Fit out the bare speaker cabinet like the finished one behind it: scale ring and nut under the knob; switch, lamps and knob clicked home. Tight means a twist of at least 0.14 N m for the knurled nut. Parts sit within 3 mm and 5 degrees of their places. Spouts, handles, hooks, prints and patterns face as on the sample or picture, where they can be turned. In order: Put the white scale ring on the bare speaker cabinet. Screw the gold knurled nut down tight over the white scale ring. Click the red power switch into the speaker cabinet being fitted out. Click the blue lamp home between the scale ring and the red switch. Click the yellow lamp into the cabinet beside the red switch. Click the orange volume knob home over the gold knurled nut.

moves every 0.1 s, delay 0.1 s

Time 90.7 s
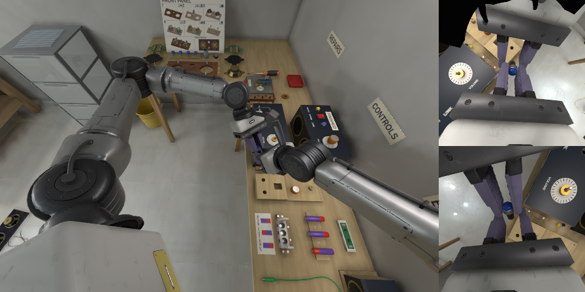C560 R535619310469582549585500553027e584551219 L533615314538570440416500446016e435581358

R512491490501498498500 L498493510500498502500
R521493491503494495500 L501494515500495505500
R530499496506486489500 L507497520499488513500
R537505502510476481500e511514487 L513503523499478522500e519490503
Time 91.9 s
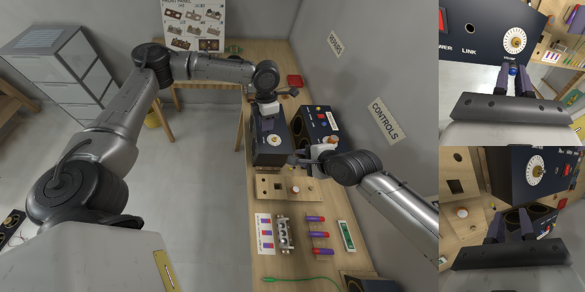C560 R571623311485581557487442580027e593564208 L544617337520593470510468406016e456572359

R511531502508463465500 L516507526509455516500
R504538501507464464500 L516506526510456514500
R501542501505466465500 L515505523509465510500
R501543501504467465500 L512507518507477506500e521495494
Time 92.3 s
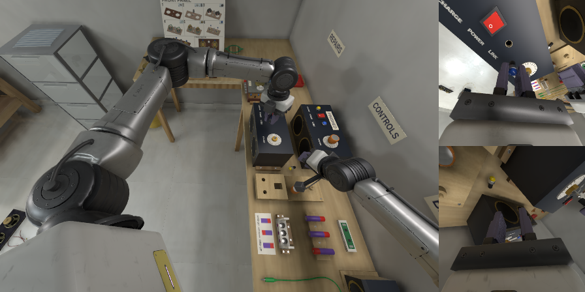C560 R580633313494579561425456549027e592569209 L551620348507599490571488430016e468568357

R501539501502473472500 L507508512504488502500
R500532503501482482500 L503507505502495500500
R500525504501491490500 L501505501
R500515505 L501502500500500500500
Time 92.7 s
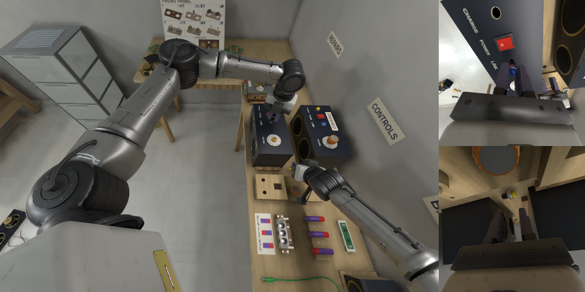C560 R581652314502577564400497507027e589576214 L556624355501600500589499454016e474568355

R501507503
R501502502 L500500500
hold
hold
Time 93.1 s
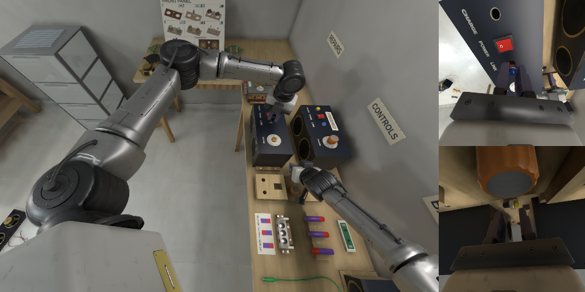C560 R581656315503576565400501504027e588579215 L556624355501600500589499454016e474569355

hold
R500500500500500500514
hold
hold
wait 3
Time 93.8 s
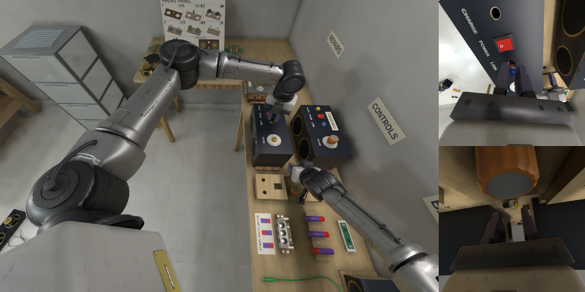C560 R581656315503576565400501504039e588579215 L556624355501600500589499454016e474569355

hold
hold
R500500501499499500500 L499501499
R500501502499498501500 L498502497499500501500
R499504505500497501500 L498505496
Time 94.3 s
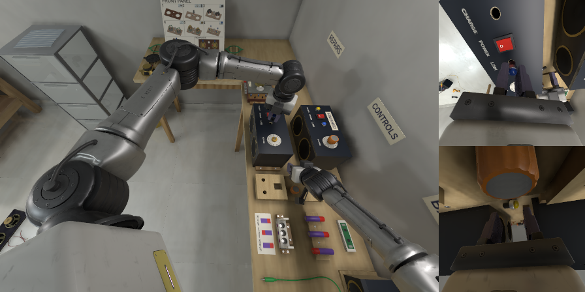C560 R581656315503577564400500504041e588579216 L556624355501600500589499454016e474569355

R500509509 L498508496
R500511510 L498511496
R500511509 L498513498
R500508506 L499514499
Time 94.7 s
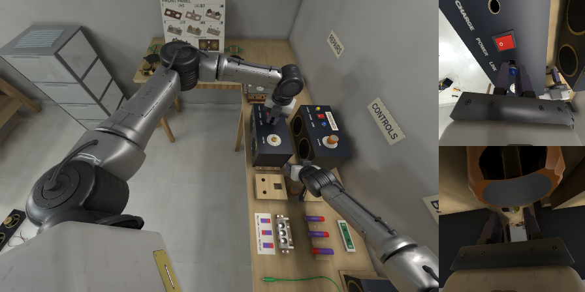C560 R581659318500577564400500501041e585581219 L555627353500600499589500454016e474570355

L499514500
L498513499499500501500
R500500500 L497513499499500502500
L496517499
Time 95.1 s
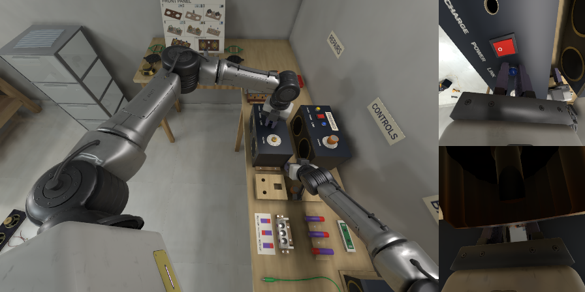C560 R581661320500577564400500501041e584583221 L555632353500600499589499454016e474572355

L495521498
L494524498500500503500
L494525498
hold
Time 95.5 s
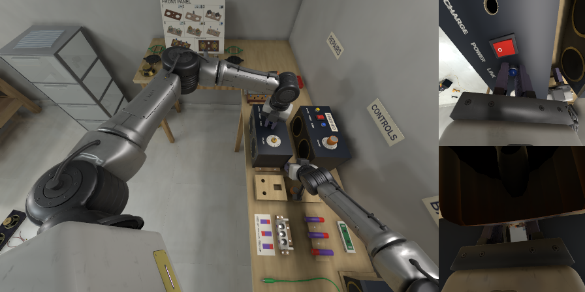C560 R581661320500577564400500501041e584583220 L555632353500600499589500454017e474573354

hold
L495518498
L497508499499500501500
L498503499
L499502499
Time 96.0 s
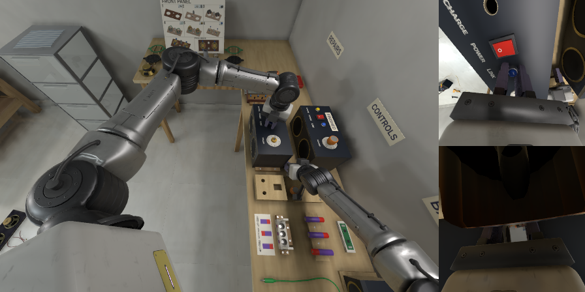C560 R581661320500577564400500501041e584583221 L555632353500600500589500454016e474573355

hold
hold
hold
R499501500500500500460 L499500499
R499501500500500500460 L500498500500500500500
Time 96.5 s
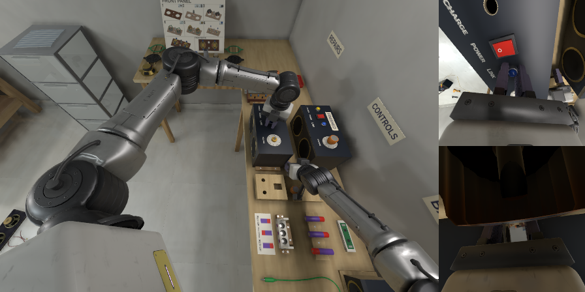C560 R581661320500577564400500501041e584583221 L555632353500600500589500454016e474573355

R499500499500500500460
R500500499 L500497500
hold
R500501501500500500467
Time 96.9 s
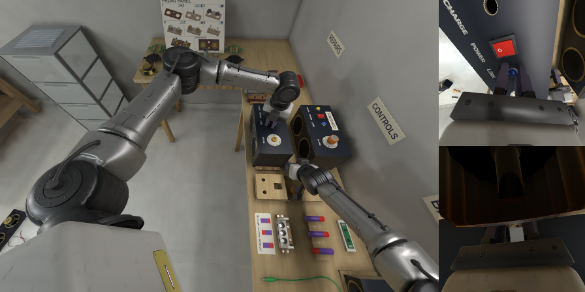C560 R581661320500577564400500501032e584583221 L555632353500600500589500454016e474573355

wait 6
L500497500500500500516
hold
hold
hold
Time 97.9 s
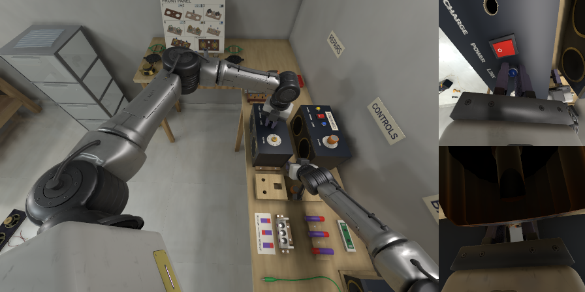C560 R581661320501577564400500501030e584583221 L555632353500600500589500454017e474573355

hold
hold
R500499500 L499499500
R500495499 L499494500
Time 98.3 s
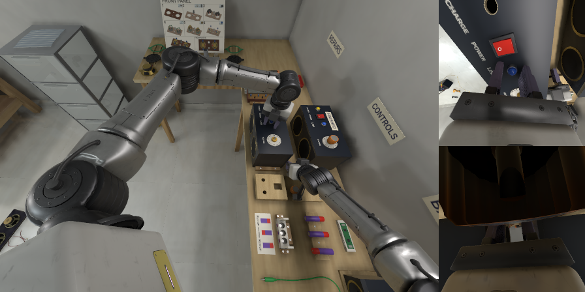C560 R581661320500577564400500501030e584583221 L555631353500600500589500454032e474573355

R500486498 L500484500e500490501
R500474497 L500473500e498485500
R501460498 L500470500
R501449499e507461492 L500478500e500493500
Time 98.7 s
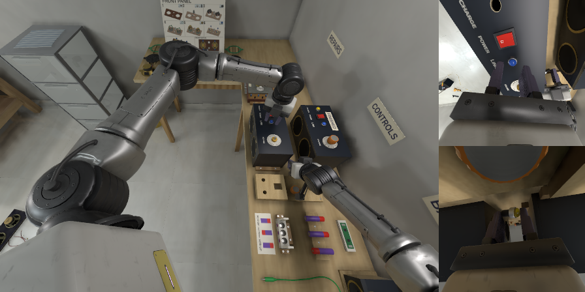C560 R581654319501577564400500501030e586579219 L555624353500600500589500454032e474569355

R499444499e505459492 L500489500e500494500
R497445497e504461490 L500496500
R490456488
R479473473
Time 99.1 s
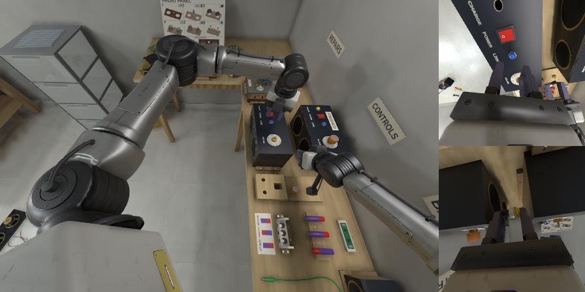C560 R580631318501577564400500501030e588562215 L555619353500600500589500454032e473566355

R472495463
R471514461
R473531465 L500500500
R477543471
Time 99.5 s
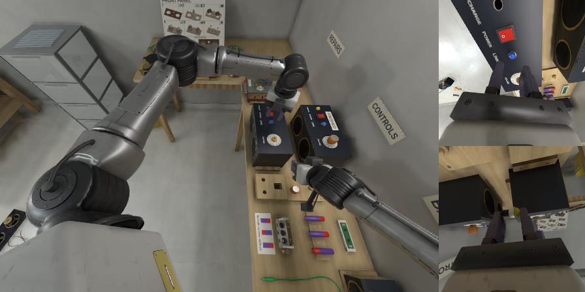C560 R569630304501577564400500501030e592556206 L555619353500600500589500454032e473566355

R480548475
R483545477
R486535482
R492522489
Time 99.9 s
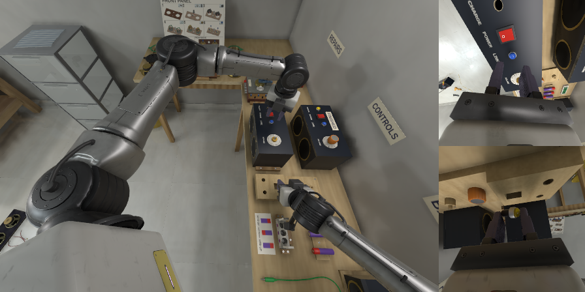C560 R561649293500577564400500501030e596573201 L555619353500600500589500454032e473566355

R496511496
R499505499
R500503500
R500502500
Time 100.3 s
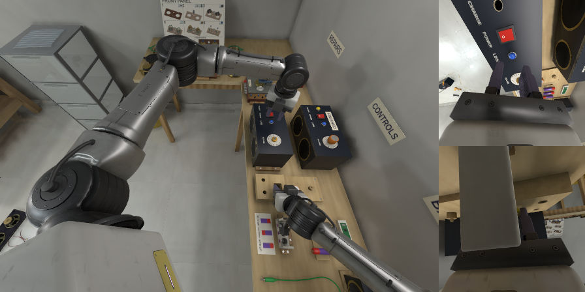C560 R560653291500577564400500501030e596580199 L555619353500600500589500454032e473566355

R500501500
hold
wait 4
R501499500
hold
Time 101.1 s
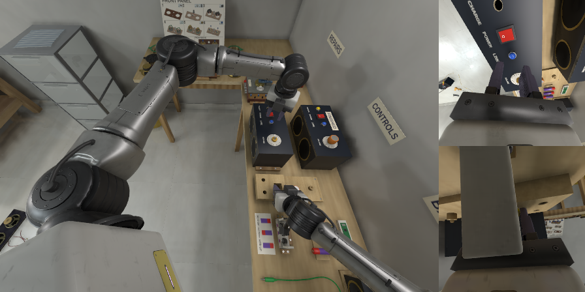C560 R560654291500577564400500501030e596580199 L555619353500600500589500454032e473566355

hold
hold
R500500500500500500510
hold
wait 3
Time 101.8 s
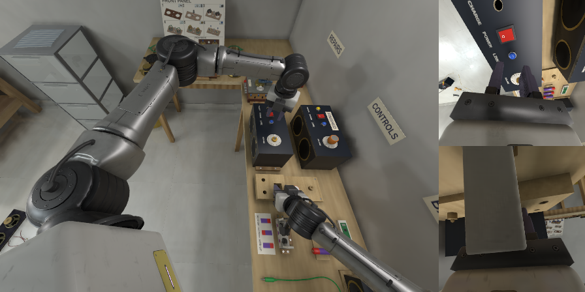C560 R560653291500577564400500501034e596580199 L555619353500600500589500454032e473566355

hold
R500498499
R500493497
R500488496498501501500
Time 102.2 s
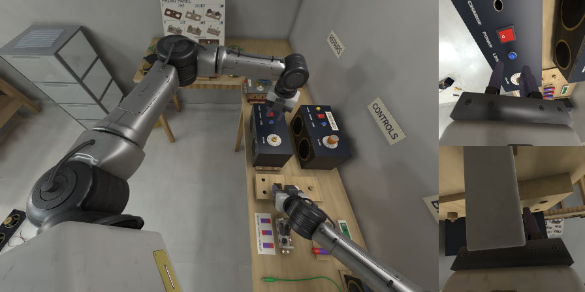C560 R560653291500577564400500501040e596579199 L555619353500600500589500454032e473566355

R501487496496504504500
R503490498492512508500e499486505
R504495499486521514500e496487512
R504498500481529517500e494487517
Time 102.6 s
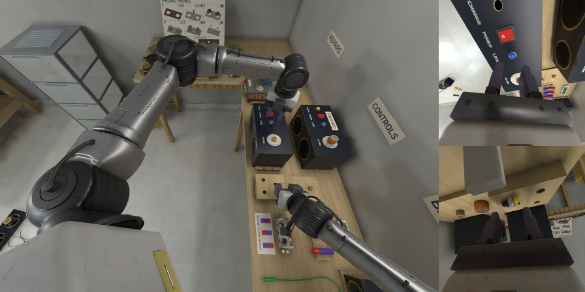C560 R561648289501582558401492513040e596574199 L555619353500600500589500454032e473566355

R504499501479533518500
R504499500478536516500
R504499499478537513500
R504499499478537509500
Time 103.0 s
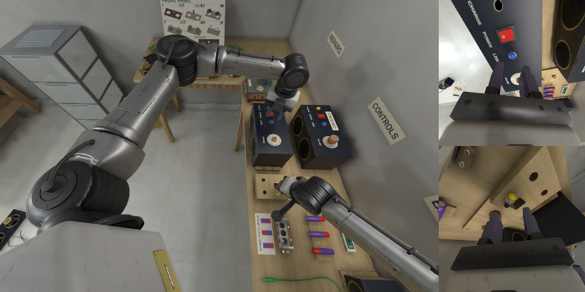C560 R563648289501595530423481561040e593570206 L555618353500600500589500454032e473566355

R504498500479536506500
R504500500483530504500e488498522
R503503500489520502500
R502505500494510500500
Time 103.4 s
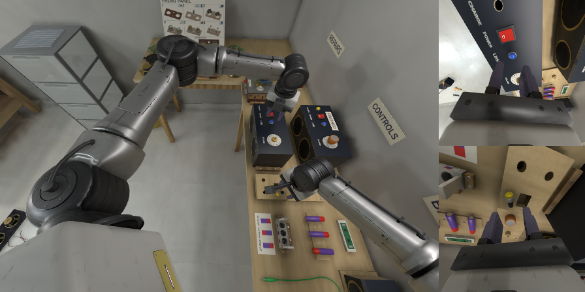C560 R564648289500600503461497592040e588570216 L555619353500600500589500454032e473566355

R501507500
R501506500
R501503500500500500500
hold
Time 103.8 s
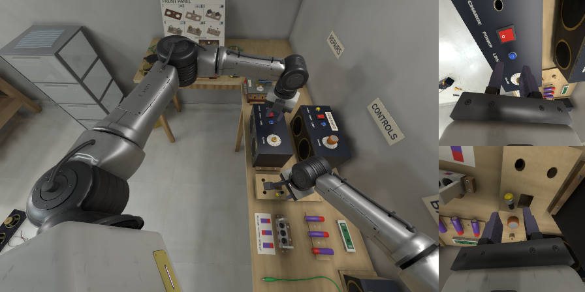C560 R565651289500600500466500594040e587572218 L555619353500600500589500454032e473566355

hold
hold
R500503500500499500484
R500507500
R500513500501499500500
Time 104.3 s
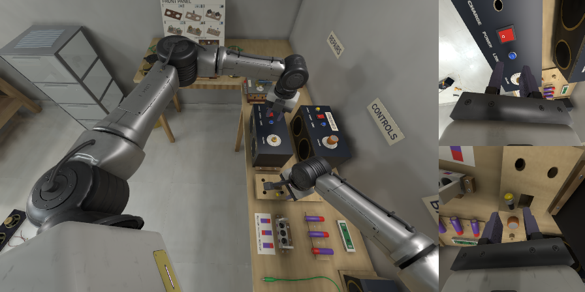C560 R565651289500600499466501594040e587572218 L555619353500600500589500454032e473566355

R500517501
R500516501
R500510501500499500500
hold
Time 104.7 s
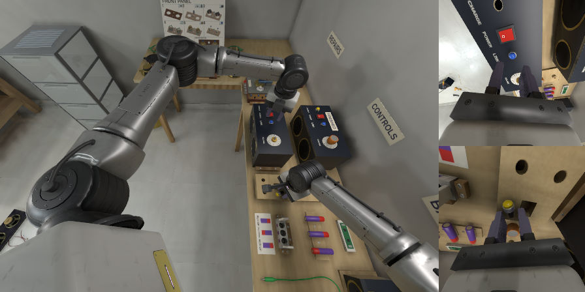C560 R565657290500600500465500594024e586576219 L555619353500600500589500454032e473566355

R500501500
hold
hold
R500500500500500500476
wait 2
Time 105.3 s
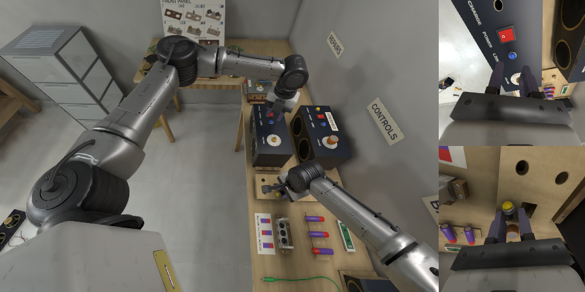C560 R565658290500600500464500593024e586577219 L555619353500600500589500454032e473566355

hold
hold
hold
hold
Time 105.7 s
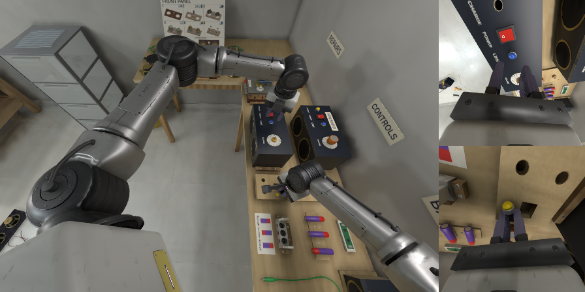C560 R565658290500600500464500593010e586577219 L555619353500600500589500454032e473566355

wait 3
R500497500 L498499497499505499500
R499493501 L495498492499512498500
R494487504501502502500 L488495481499525496500
R489482508503505506500 L481493471499538494500
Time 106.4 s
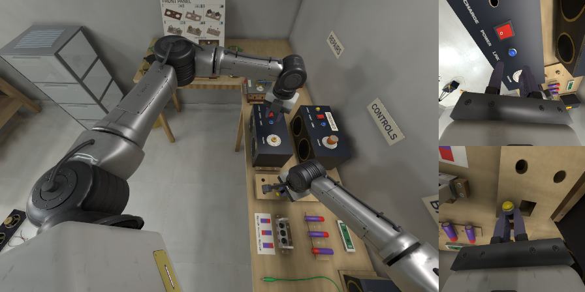C560 R565656290500600500465500594010e586576219 L553619351502600499583498444032e472566356

R482477513506511514500e504496494 L476490463499546492500
R476474517508516521500e506504490 L474488459500550491500
R473472519508519526500e506512489 L473485458501551490500
R472472519507520529500e506519487 L473484459503550489500
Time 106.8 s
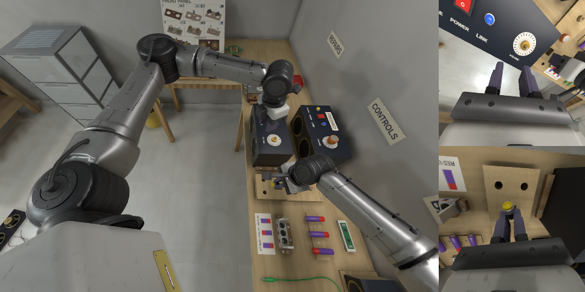C560 R558647295483598509479488597010e588575217 L545615338510599495539491408032e461566358

R472471520506520531500e504521489 L474482460504548489500
R473470520504520533500e502525490 L475482461504545490500
R473469520502518534500e499525493 L480486467503533492500
R474469519501516534500 L486493476502519495500
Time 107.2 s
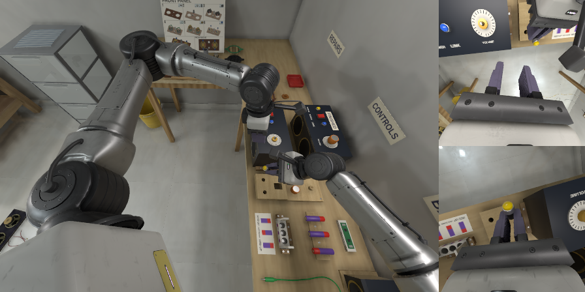C560 R545633304444578529520479596010e589583213 L533606319521597489464497407032e450565359

R475471518499514533500 L493500486501508498500
R479474516498511531500 L498504494
R486482511499507523500 L500504498
R492490506499504513500
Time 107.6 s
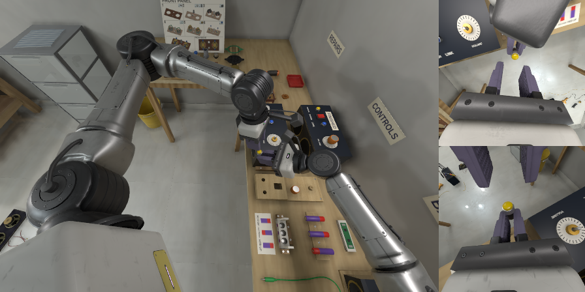C560 R535621311422548540544496590010e587595212 L530607314523597488454500411032e448565359

hold
L501500500
R500500500500500500500
hold
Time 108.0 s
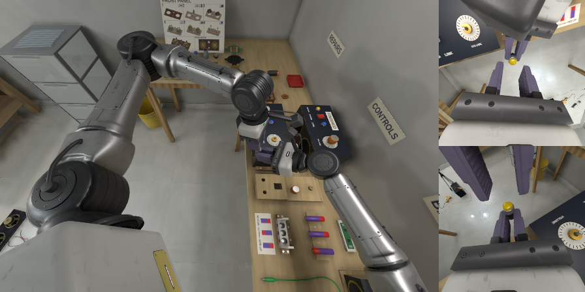C560 R534620312419542542546500589010e585598212 L531607314523597488454500411032e449565359

hold
hold
R499500500
R499501500
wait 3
